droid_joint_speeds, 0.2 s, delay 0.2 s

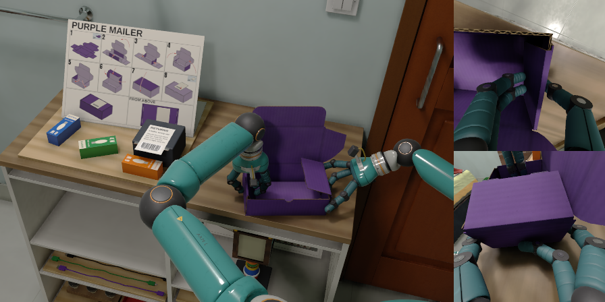R joints 103 44 -60 61 128 -60 27, 652 34 33, -3 85 -53, 100 -1 -6, 96, tips 0 -88 138, 12 61 147, -12 -10 131. L joints 111 67 -67 84 91 -84 -46, 638 228 36, 16 -9 -98, -2 100 -9, 23, tips 0 27 145, 12 -14 147, -12 -12 146. Torso joints 302. Base. Camera -350 329 995, 76 -2 -64, 0 -100 4

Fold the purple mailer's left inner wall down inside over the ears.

[0.00, -0.01, 0.00, 0.01, -0.01, 0.02, 0.02, 0.36, 0.000, 0.000, 0.000, 0.000, 0.000, 0.000, 0.000, 0.000, 0.000, 0.00, 0.00, 0.00, 0.02, 0.00, 0.00, 0.02, 0.84, 0.000, 0.000, 0.000, 0.000, 0.000, 0.000, 0.000, 0.000, 0.000, 0.000, 0.000, 0.000, 0.00]
